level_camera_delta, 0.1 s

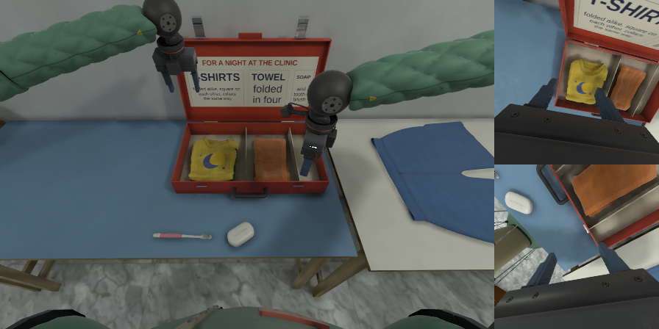R 168 454 391, 0 100 0, 34 0 94, 80. L -202 376 632, 0 99 14, 100 0 0, 72. Base. Head 0 50. Camera 686, 0 77 64, 100 0 0

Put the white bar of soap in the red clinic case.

R498501499500500500500 L500500500 B500500500
